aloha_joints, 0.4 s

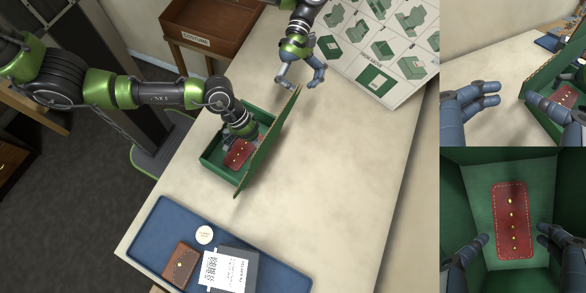R joints -30 7 74 -29 -51 -133, 514 -16 41, 0 0 -100, -100 8 0, 79, tips 0 -49 145, 12 47 146, -12 48 147. L joints 15 15 69 63 -101 11, 617 160 168, 59 -59 -56, -71 -71 0, 34, tips 0 26 129, 12 -25 130, -12 -25 130. Torso joints 818. Base. Camera 628 -262 706, -25 28 -93, 87 48 -9
[0.258, 0.257, 1.210, 1.095, -1.759, 0.197, 0.27, 0.000, 0.026, 0.129, 0.012, -0.025, 0.130, -0.012, -0.025, 0.130, -0.527, 0.125, 1.300, -0.500, -0.883, -2.316, 0.63, 0.000, -0.049, 0.145, 0.012, 0.047, 0.146, -0.012, 0.048, 0.147, 0.818, 0.000, 0.000, 0.000]

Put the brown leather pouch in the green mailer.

[0.257, 0.256, 1.212, 1.095, -1.759, 0.198, 0.27, 0.000, 0.026, 0.129, 0.012, -0.025, 0.131, -0.012, -0.025, 0.131, -0.464, 0.037, 1.566, -0.398, -1.034, -2.250, 0.71, 0.000, -0.053, 0.145, 0.012, 0.053, 0.146, -0.012, 0.052, 0.147, 0.818, 0.000, 0.000, 0.000]
